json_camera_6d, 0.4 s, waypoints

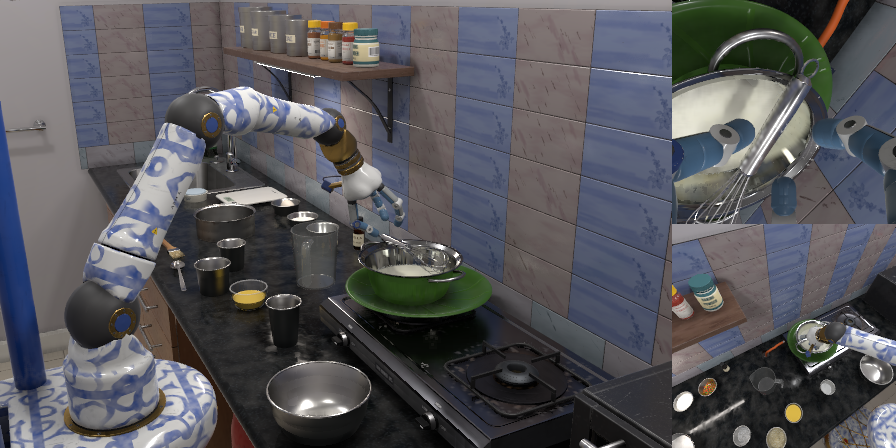R 105 -4 1519, 48 76 44, 75 -62 23, 44, tips 0 -30 146, 26 15 146, -26 15 146. Camera 713, -2 -95 -31
{"arm": {"position": [0.105, -0.004, 1.519], "rotation": [-0.444, -0.224, 0.868, 0.755, -0.615, 0.227], "gripper": 0.044, "thumb": [0.000, -0.030, 0.146], "index": [0.026, 0.015, 0.146], "middle": [-0.026, 0.015, 0.146]}}

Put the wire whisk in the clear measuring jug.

{"arm": {"position": [0.125, 0.024, 1.530], "rotation": [-0.447, -0.220, 0.867, 0.753, -0.615, 0.233], "gripper": 0.044, "thumb": [0.000, -0.030, 0.147], "index": [0.026, 0.015, 0.146], "middle": [-0.026, 0.015, 0.146]}}
